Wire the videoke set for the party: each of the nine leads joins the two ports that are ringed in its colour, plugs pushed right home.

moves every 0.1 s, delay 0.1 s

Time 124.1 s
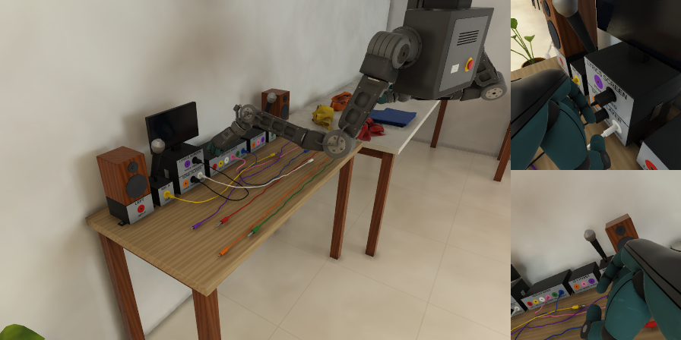C527 R620618644426544449438484577008t518530606i518564608m507543575r490540566e757592628 L463645573476588541584497554008t517470607i518436608m506457574r490460566e573615518

L535513542500530500500e505499482
L535514542501530500500e500497484
L535513542501530500500e495495487
L535514542500530500500e490493490
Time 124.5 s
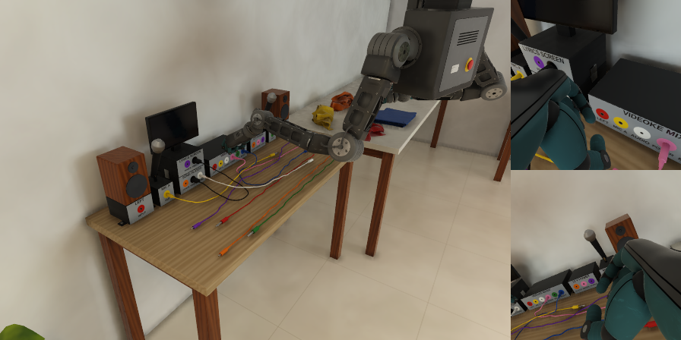C527 R620618644426544449438484577008t518530606i518564608m507543575r490540566e757592627 L479651592495588548599498513008t517470607i518436608m506457574r490460566e574614511

L535514543500530501500e485492494
L534513543501529501500e481491498
L535513543501529500500e478491504
L535514543500530500500e477491511
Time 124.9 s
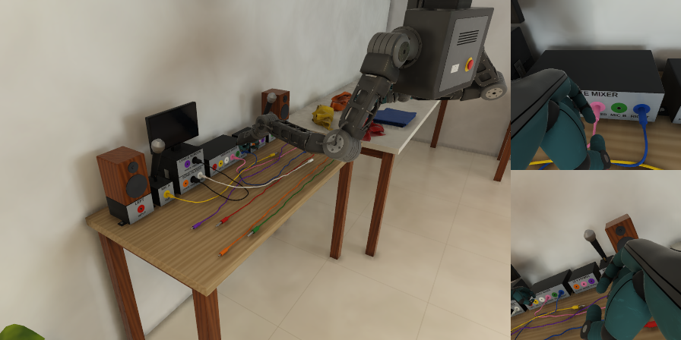C527 R620618644426544449438484577008t518530606i518564608m507543575r490540566e757592628 L495657610515588545595499470008t517470607i518436608m506457574r490460566e567610511

L533513542500529500500
L531512540500527500500
L524509531500521500500
L516506521501514500500
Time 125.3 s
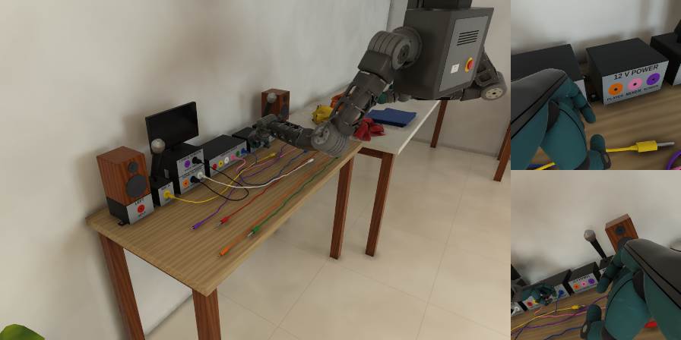C527 R620618644426544449438484577008t518530606i518564608m507543575r490540566e757592627 L509663628531588535576499435008t517470607i518436608m506457574r490460566e559607519

L508503510500507500500
L503501503500503500500
hold
hold
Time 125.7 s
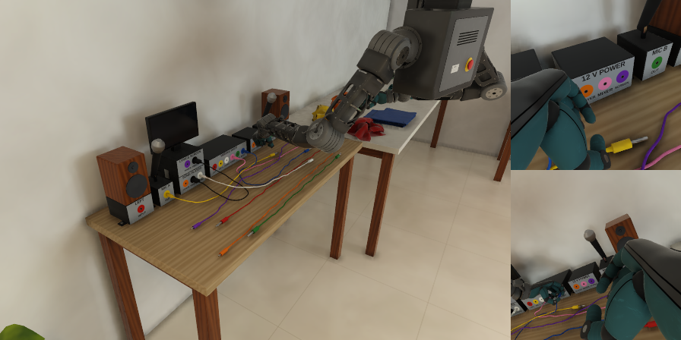C527 R620618644426544449438484577008t518530606i518564608m507543575r490540566e757592627 L512664631534588532569500427008t517470607i518436608m506457574r490460566e558607521

hold
L500500501e491493496
Le482486493
Le478482492
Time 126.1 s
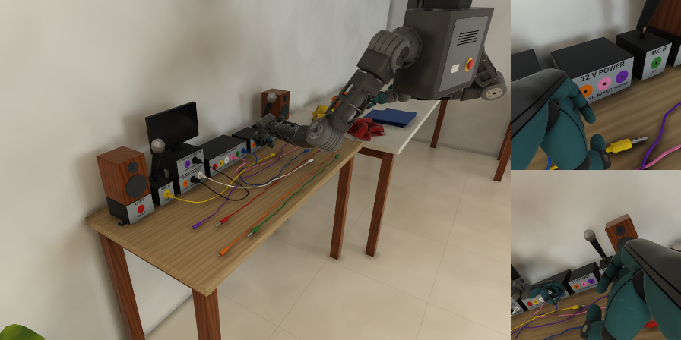C527 R620618644426544449438484577008t518530606i518564608m507543575r490540566e757592628 L513664632534588532569500427008t517470607i518436608m506457574r490460566e554604520

Le479482494
Le480482495
Le481481497
L499499500e482481498
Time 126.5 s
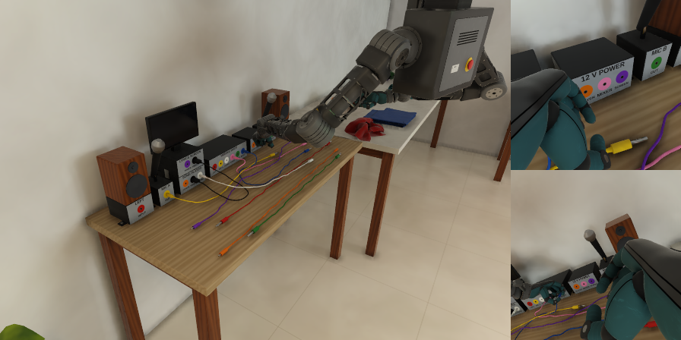C527 R620618644426544449438484577008t518530606i518564608m507543575r490540566e757592628 L513664632534588532569500428008t517470607i518436608m506457574r490460566e546597518

Le485484500
hold
hold
hold
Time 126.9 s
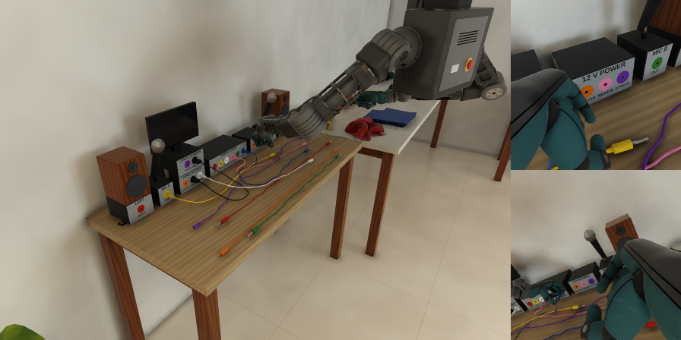C527 R620618644426544449438484577008t518530606i518564608m507543575r490540566e757592628 L512664631534588532569500428008t517470607i518436608m506457574r490460566e542592517

L501508500
L501515500500500501500
L502522500
L501524500
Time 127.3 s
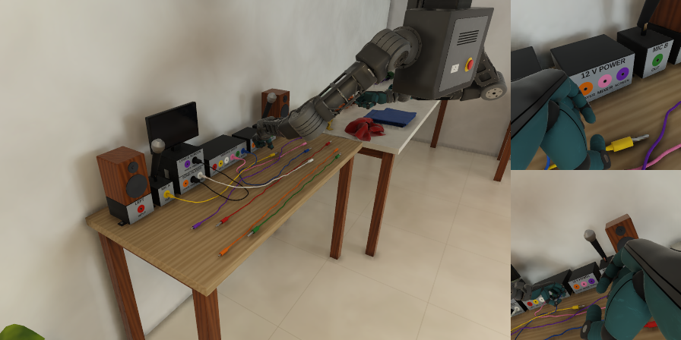C527 R620618644426544449438484577008t518530606i518564608m507543575r490540566e757592627 L513668631534588532569500427008t517470607i518436608m506457574r490460566e543594519

L499521500
L499516500
L500509499
hold
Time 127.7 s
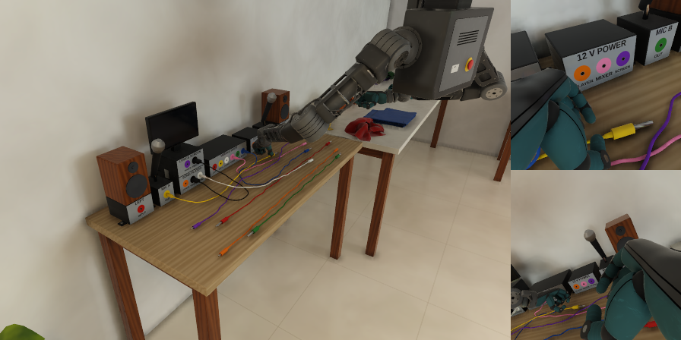C527 R620618644426544449438484577008t518530606i518564608m507543575r490540566e757592627 L513676631534588532569500428008t517470607i518436608m506457574r490460566e545597522

hold
hold
L504506505t500496500i501505500
L507513508
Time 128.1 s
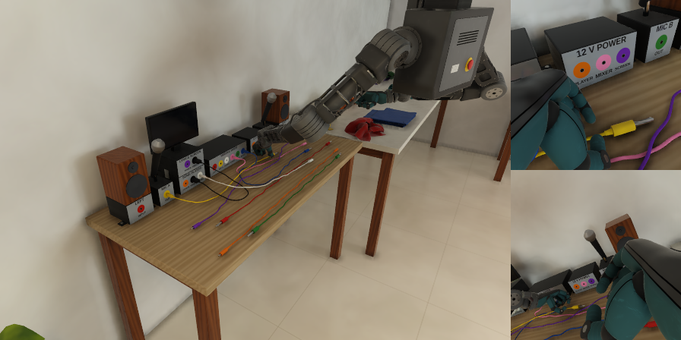C527 R620618644426544449438484577008t518530606i518564608m507543575r490540566e757592628 L513677632534588532569500428007t517469607i518437608m506457574r490460566e545597523

L507514507i501505500
L503511503500501500500t500498500i500505500
L500506501i500505500
L499503500500500500500t500498500i501505500
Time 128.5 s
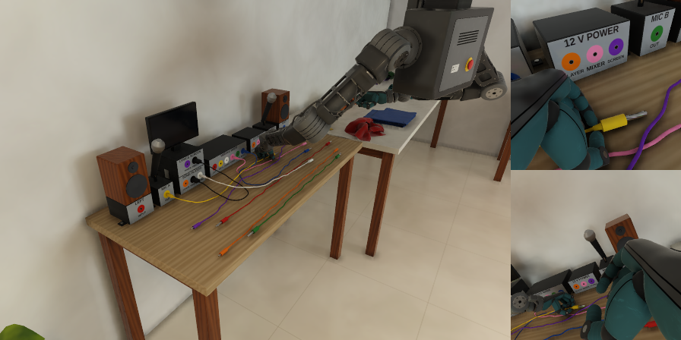C527 R620618644426544449438484577008t518530606i518564608m507543575r490540566e757592627 L515681634534588532568500427001t518466607i518443608m506457574r490460566e547599527

Lt499503500i500505500
Li500505500
Lt499500499i500501499
Lt500496499i501502498m500500499r500500499
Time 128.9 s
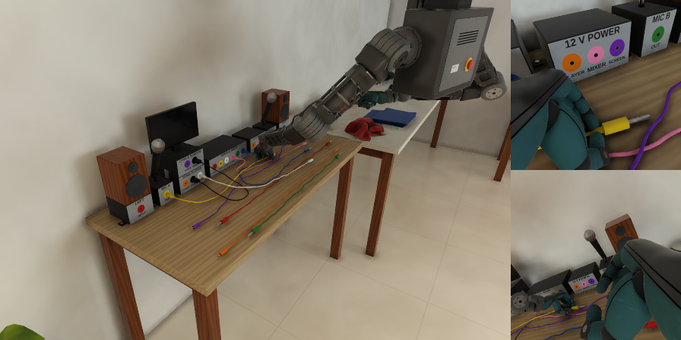C527 R620618644426544449438484577008t518530606i518564608m507543575r490540566e757592628 L514681634534588533568501427000t518467606i519448608m506457574r490460566e547599527

Lt500494498i501503497m500500497r500500497
hold
L501501499m500500497r500500497
L501498499t500496499m500500497r500500497
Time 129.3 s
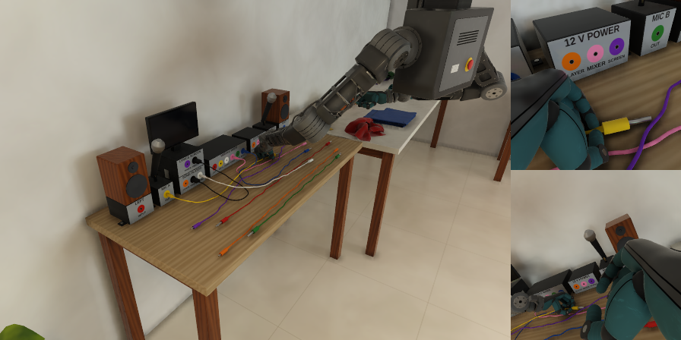C527 R620618644426544449438484577008t518530606i518564608m507543575r490540566e757592628 L515682634534588532568500427000t518464605i520448607m506456571r490459563e547599527

L501493499m500500497e495495496
L500488500t500497499i500503499m500500497r500500497
L499484501t500498500i500502500m500500497r500499498
L500483500
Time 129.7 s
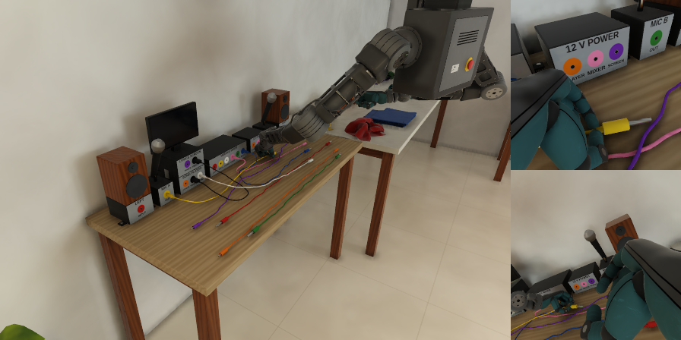C527 R620618644426544449438484577008t518530606i518564608m507543575r490540566e757591628 L515677634534588532569500427000t518464606i519447608m506456567r490459559e545597524

L500485500m500499500r500499500
L500491500t500497499m500500501r500500501
L500496500
hold
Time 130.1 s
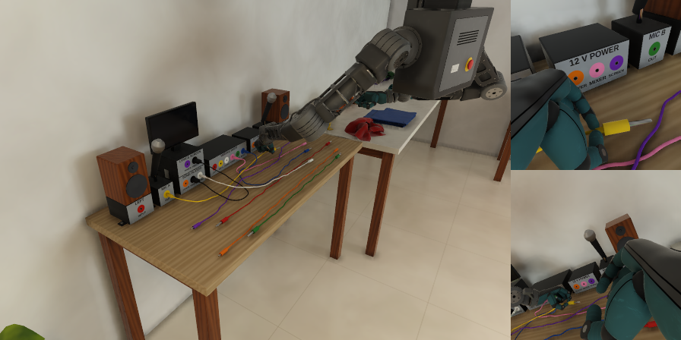C527 R620618644426544449438484577008t518530606i518564608m507543575r490540566e757591628 L515673634534588532568500427000t518464606i519447608m506456567r490459560e544596522

hold
L499488499
L498478497500499500500
L494480491500491500500i500503498
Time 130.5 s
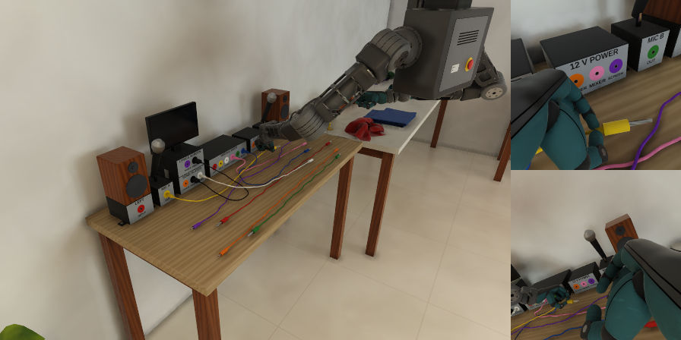C527 R620618644426544449438484577008t518530606i518564608m507543575r490540566e757591628 L514668633534588533569500428000t518464606i519447608m506456567r490459560e543594520

L492489484500483499500
L489495476500476499500
L485497472500471499500
L483499470501469499500i501504498
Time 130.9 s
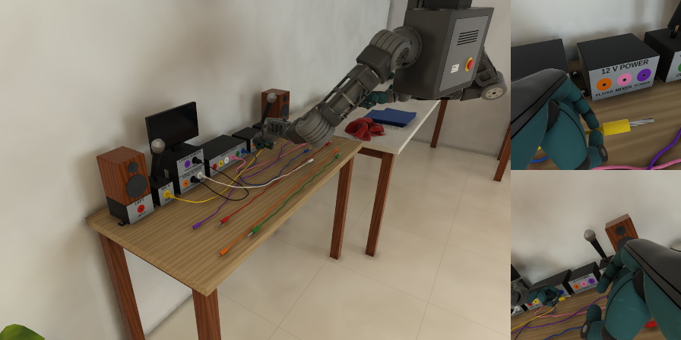C527 R620618644426544449438484577008t518530606i518564608m507543575r490540566e757591628 L509665624523588542588499453000t518464606i519447608m506456567r490459560e551599510

L483499470501468500500t501496498m500500499r500499499
L483499470500468500500t501495498i501505498m500499498r500499498
L483499470500469500500t501494497i501505497
L483499471500469500500i501506496m500499497r500499498
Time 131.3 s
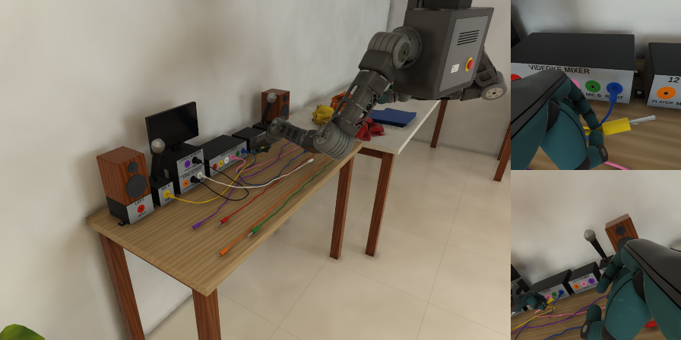C527 R620618644426544449438484577008t518530606i518564608m507543575r490540566e757591628 L501664612502587549600499498000t518464606i519448608m506455566r490458558e565608506

L483499471500469499500t500493497e524515508
L484499472500469499500r500499498e519513512
L484499473500469500500i501506496m500500499e516511515
L484499473500469500500
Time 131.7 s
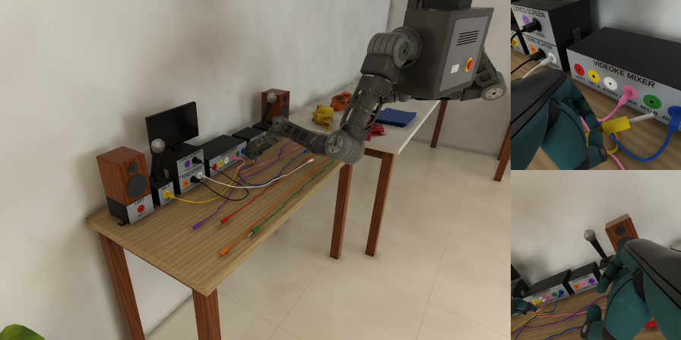C527 R620618644426544449438484577008t518530606i518564608m507543575r490540566e757592627 L493663599481587545591497542000t517463606i519448608m507455563r490457556e574613510

L484499474500469499500
L484499475500469499500
L485500478499470499500
L485503483499474499500e496501527
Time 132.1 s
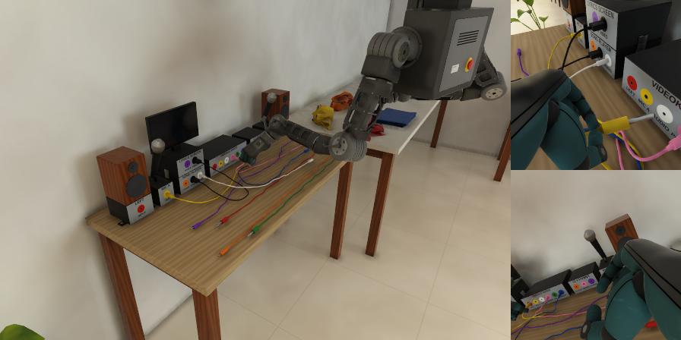C527 R620618644426544449438484577008t518530606i518564608m507543575r490540566e757592627 L486663587464587533563496578000t517463606i519448608m507455563r490457556e578616521

L484507489500479500500e491498525
L481513497500488500500t501494498i501506497
L480519505t501496498i501504498
L483520509t501497499i501503498m500500502r500501502
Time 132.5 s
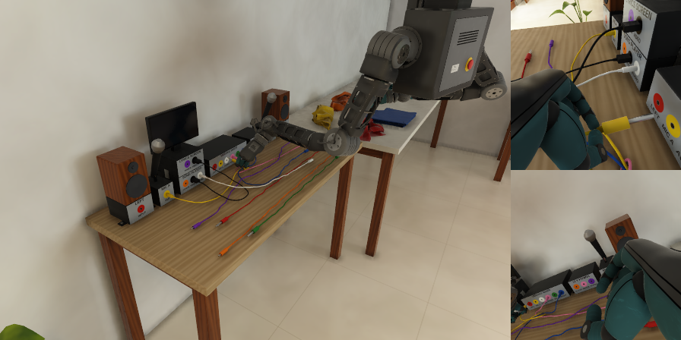C527 R620618644426544449438484577008t518530606i518564608m507543575r490540566e757591628 L478668584459588525546496589000t517463606i519448608m507455563r490457556e573615530

L487517509t501496498i501504497
L493510506i501505497
Lt500497499i500504498
Lm500501501r500501501
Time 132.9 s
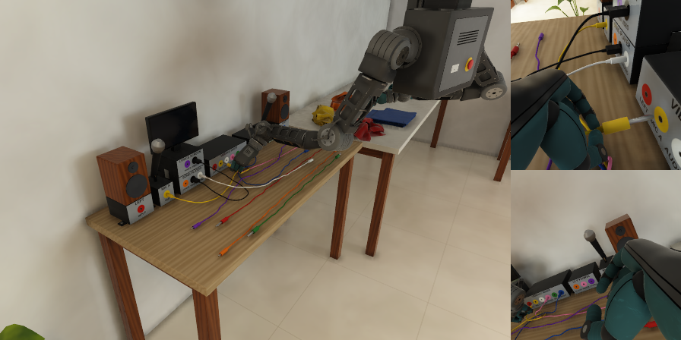C527 R620618644426544449438484577008t518530606i518564608m507543575r490540566e757591628 L474673587459588525546496589000t518464606i519448608m507455565r490458558e570614535

Lm500501502
hold
L499500501499500499500
L496499502496501495500
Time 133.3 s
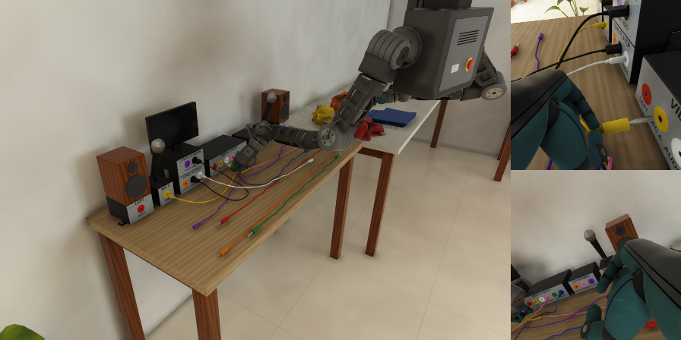C527 R620618644426544449438484577008t518530606i518564608m507543575r490540566e757591628 L474673587460588525546496589000t517464607i519447609m507456566r490458558e570614535

L492499505494501491500
L491498506495501493500
L492499506
L495500504
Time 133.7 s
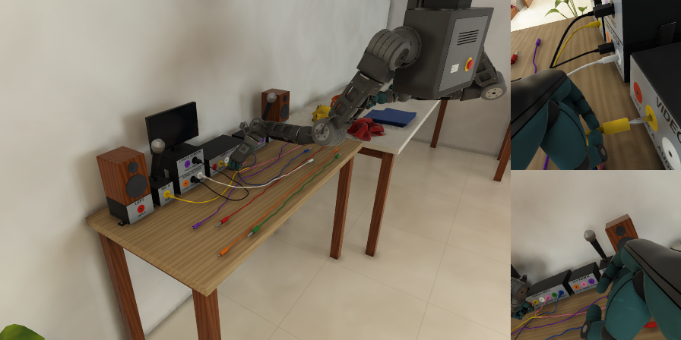C527 R620618644426544449438484577008t518530606i518564608m507543575r490540566e757591628 L471673589468593520547498588000t517464607i519447609m507456567r490458558e565611541

L495500504
L496500503
L498500501
hold
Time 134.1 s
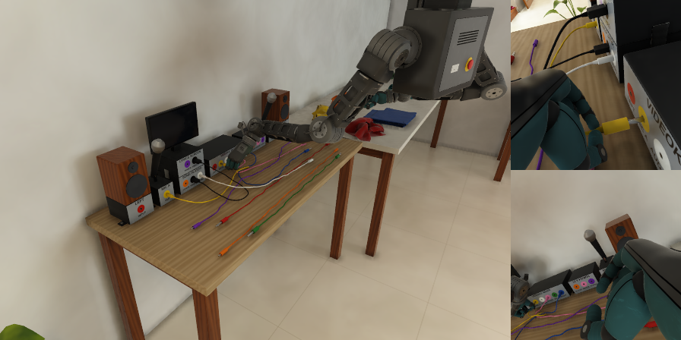C527 R620618644426544449438484577008t518530606i518564608m507543575r490540566e757591628 L470673590468593520547498588000t517464606i519447609m507456567r490458558e564610542

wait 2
Lt501496498i501505497r500500501
L497499503
L492499506m500500499
L487497510t501495498r500499499
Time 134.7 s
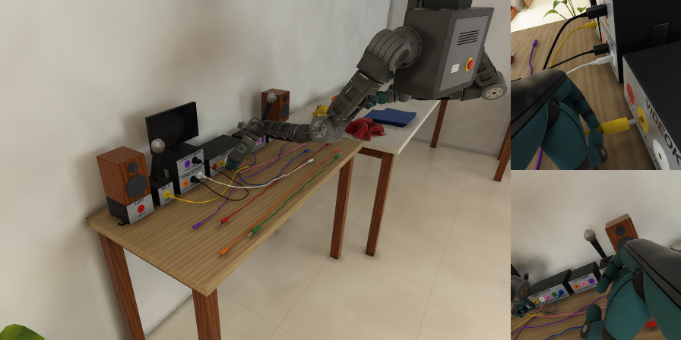C527 R620618644426544449438484577008t518530606i518564608m507543575r490540566e757591628 L469673591468593520547498588000t517464606i519447608m507456566r490458559e563609544

L483494513t501494497i501506496m500499498r500499498
L483492514i502507496m500499498
L483491514t502493497i502508496m500499498r500499498
L486490512501500501500t502492496i501509495
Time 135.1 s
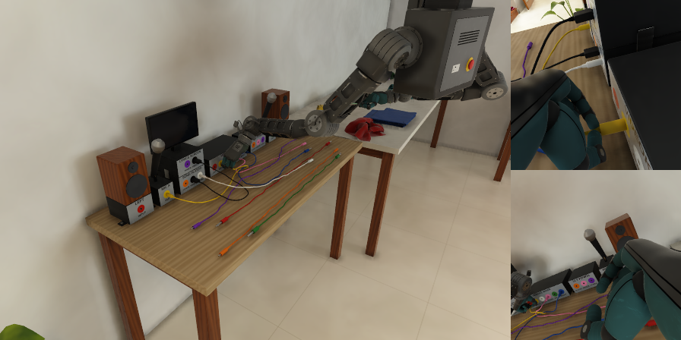C527 R621619643426544449438485577008t518530606i518564608m507543575r490540566e757591628 L465673593469593518547498588000t517464606i521447608m507455564r490457557e559605549

L485488513m500500499
L488490511t501491496
L493495508i496506496
L497497506
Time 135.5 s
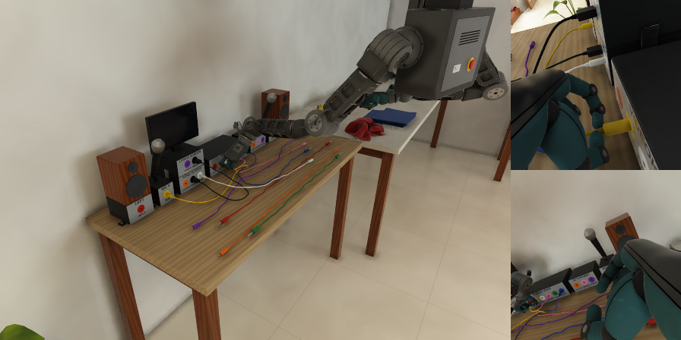C527 R620618643426544449438485577008t518530606i518564608m507543575r490540566e757591628 L466673592468593519546498589000t518465606i523449608m507455563r490457556e559606548

L497498505
hold
L499500502
hold
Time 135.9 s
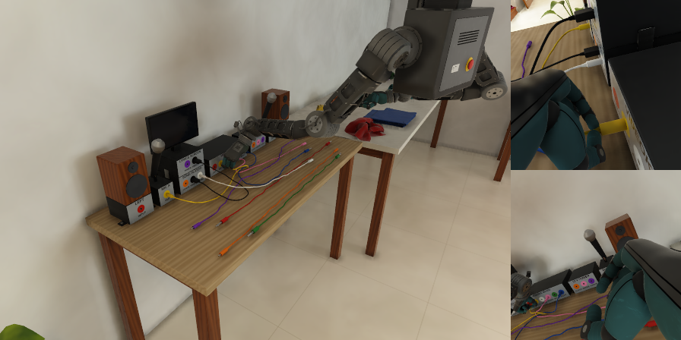C527 R620618644426544449438484577008t518530606i518564608m507543575r490540566e757591628 L465673593467592520547498588000t516463606i519448608m507455563r490457556e560606548

Lt502493496i501507496
L500500501t502498498i500499498m500501505r500502504
Lt502504500i499491500m500501509r500503507
L501500500t502507501i499489500m500500507r500501507
L503494498t501508502i498490501m500500503r500501506
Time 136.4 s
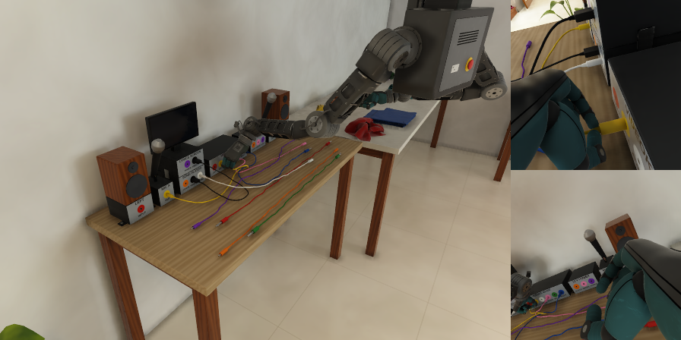C527 R620618644426544449438484577008t518530606i518564608m507543575r490540566e757591628 L465673593467592520547498588000t517464605i519443607m507457569r490459561e560606548

L506483495t501506501i499495500m500500502
L510473495500501501500t500501500i500499500m500500504
L512466497500504502500e508510476
L510465508500510505500
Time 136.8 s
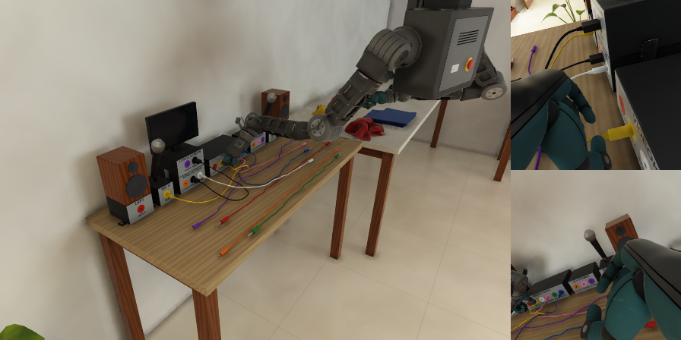C527 R620618644426544449438484577008t518530606i518564608m507543575r490540566e757592628 L469664592467592520548498588009t518471607i518436608m507456573r490460566e564610540

L503467524501519509500
L502472537501525511500
L506475541500528511500
L514480541500529510500
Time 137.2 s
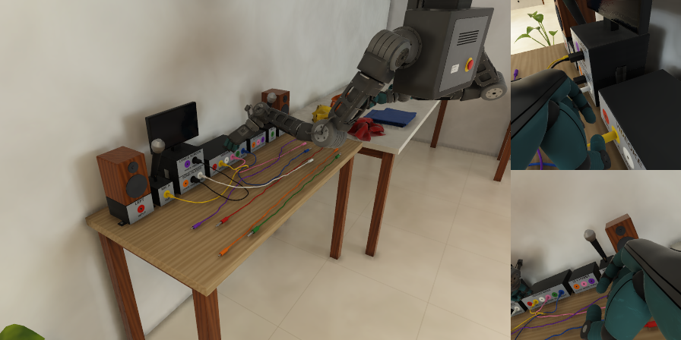C527 R620618644426544449438484577008t518530606i518564608m507543575r490540566e757592627 L471651603463587531571506570009t518470607i518436608m507456575r490460566e564611534

L522485540500529509500e499500482
L532492537499529508500e499500479
L540498534498530506500e500500477
L547504528498530504500e501499475
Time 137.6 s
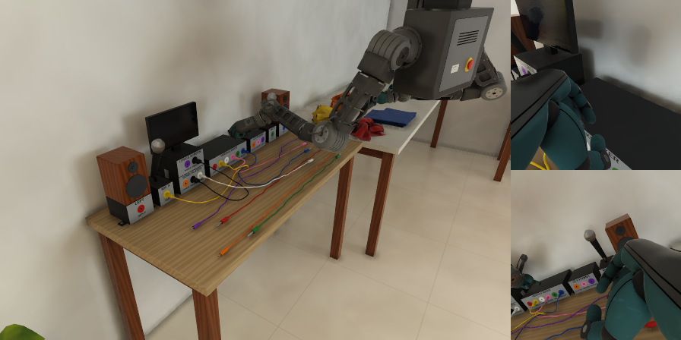C527 R620618644426544449438484577008t518530606i518564608m507543575r490540566e757592628 L482645620468584544593517534009t518470607i518436608m507456575r490460566e564611526

L552509522498530502500e501498473
L556514514497529500500e500496472
L559517507497527499500e498494471
L559519500497525498500
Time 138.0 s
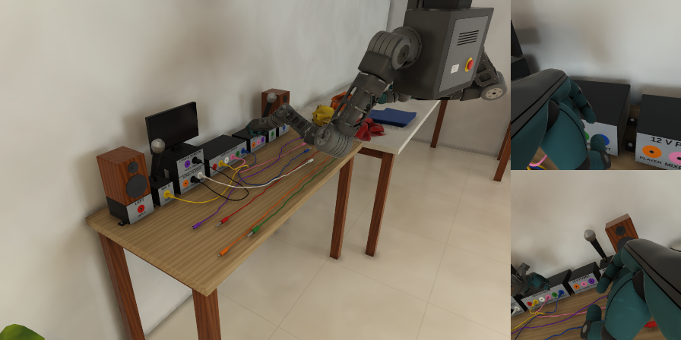C527 R620618644426544449438484577008t518530606i518564608m507543575r490540566e757592628 L505649629487585551598520491009t518470607i518436608m507456575r490460566e565610514

L558520494496523496500
L557520489496521495500
L556520484496520494500e492486474
L555520479496519493500e489483474
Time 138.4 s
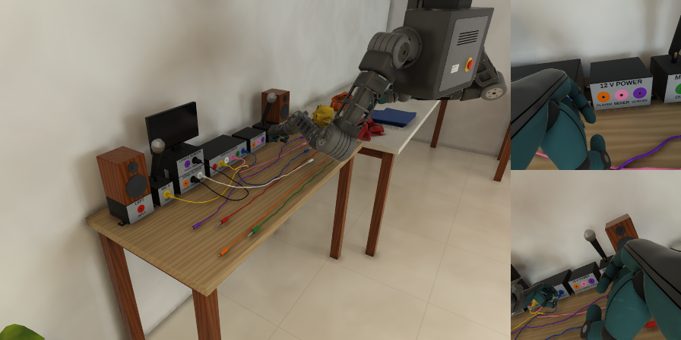C527 R620618644426544449438484577008t518530606i518564608m507543575r490540566e757592628 L531658627508588547590514459009t518470607i518436608m507456575r490460566e564606503

L553518476496518493500
L547520477496516493500
L538526480497513494500
L525529487498508496500
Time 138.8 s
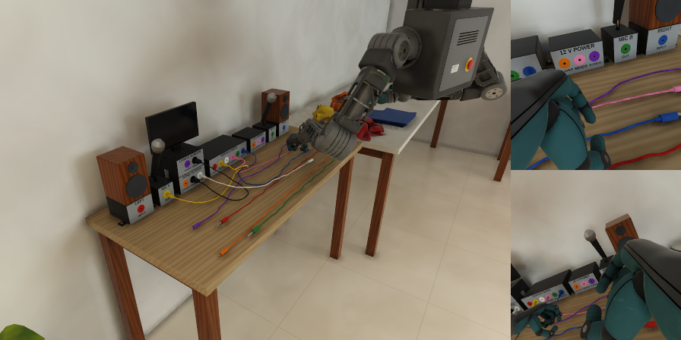C527 R620618644426544449438484577008t518530606i518564608m507543575r490540566e757592628 L554666617527589538578503437009t518470607i518436608m507456575r490460566e561601495

L511528494
L503520499
hold
L499502500
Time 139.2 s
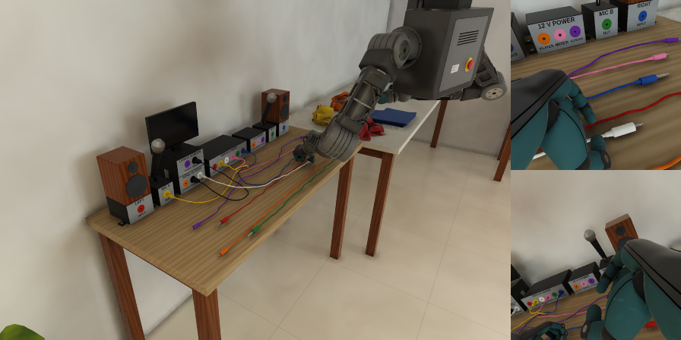C527 R620618644426544449438484577008t518530606i518564608m507543575r490540566e757592627 L559677615531588535575500434009t518470607i518436608m507456575r490460566e564603496

hold
hold
L503506506500501500500t500495500i500505500
L506511510
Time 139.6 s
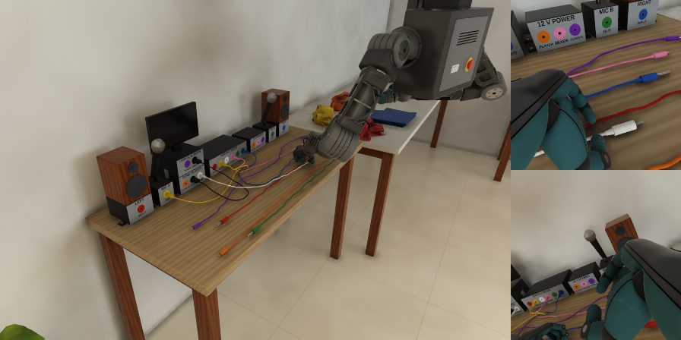C527 R620618644426544449438484577008t518530606i518564608m507543575r490540566e757592627 L559677615531588535575500434009t518470607i518436608m507456575r490460566e564603497

L506513509500501500500i501505500
L504511504i501505500
Lt500499500i501505500
L500503499t499503500i500505500
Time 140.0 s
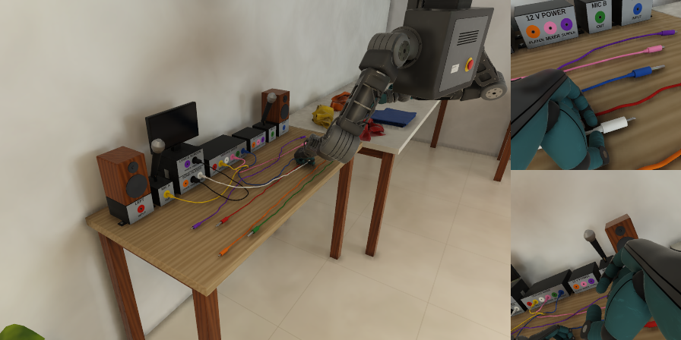C527 R620618644426544449438484577008t518530606i518564608m507543575r490540566e757592627 L561681618531588535574501432001t518465606i519443608m507456575r490460566e566606500

Lt499504500i500505500
L501503499i500505499
Li501505499
Li501505499
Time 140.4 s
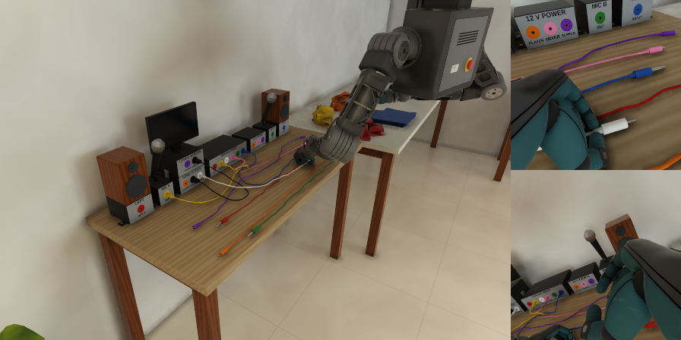C527 R619618644426544449438484577008t518530606i518564608m507543575r490540566e757592628 L560681618531588535574501433001t518467606i519448608m507456575r490460566e566606500

hold
Lt500499500i500501499m499500499
Lt500495499i500503498m500500497r500500497
L501499498i500504498
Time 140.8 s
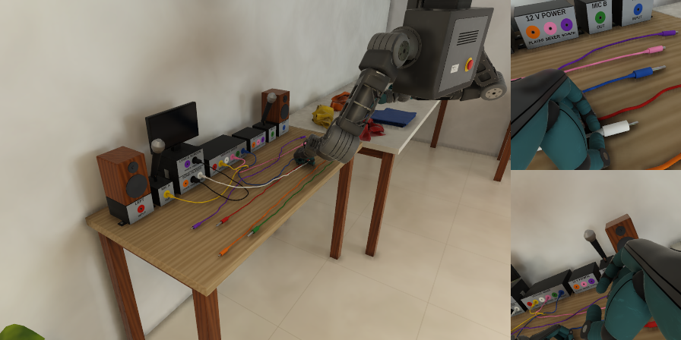C527 R619618644426544449438484577008t518530606i518564608m507543575r490540566e757592628 L560681618531588535574501433000t518467606i519450607m506456574r490460566e566606500

L501494498i501504498m500500497r500500497
L500489499t500495498i501505497m500500497r500500497e492494497
L500485500t500497498m500500497r500500497e491493497
L499483501t500498499i500504498m500500497e493494496
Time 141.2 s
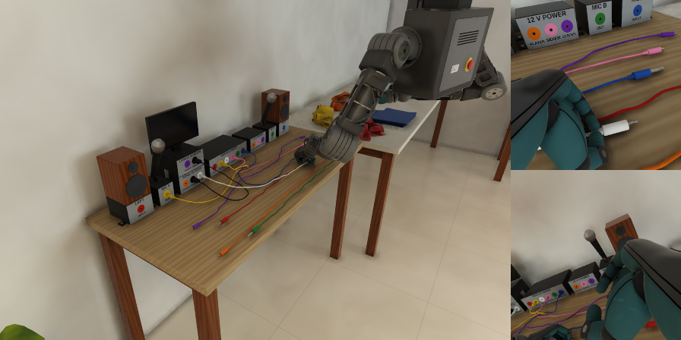C527 R620618644426544449438484577008t518530606i518564608m507543575r490540566e757592627 L561678618531588535574500433000t517465606i519449608m507456570r490460562e563604499

L500484500i501504498m500500497r500499498
L500490500r500499499
Lr500499500
hold
